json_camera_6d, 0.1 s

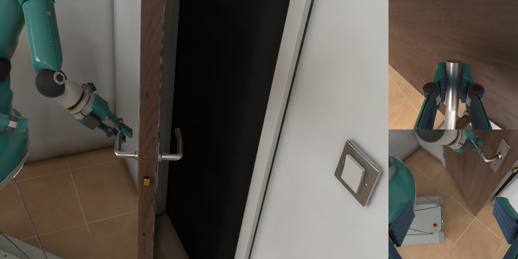R -364 -26 887, 24 8 97, 91 32 -26, 96. L -183 12 1223, 64 52 56, 76 -55 -35, 14. Camera 1779, 8 -79 -61
{"right": {"position": [-0.364, -0.026, 0.887], "rotation": [0.329, -0.944, -0.008, 0.912, 0.320, -0.256], "gripper": 0.096}, "left": {"position": [-0.183, 0.012, 1.223], "rotation": [-0.123, -0.649, 0.750, 0.757, -0.550, -0.352], "gripper": 0.014}}

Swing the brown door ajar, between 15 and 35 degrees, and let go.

{"right": {"position": [-0.363, -0.025, 0.887], "rotation": [0.329, -0.944, -0.008, 0.912, 0.320, -0.257], "gripper": 0.096}, "left": {"position": [-0.201, 0.012, 1.224], "rotation": [-0.095, -0.664, 0.742, 0.762, -0.528, -0.375], "gripper": 0.000}}
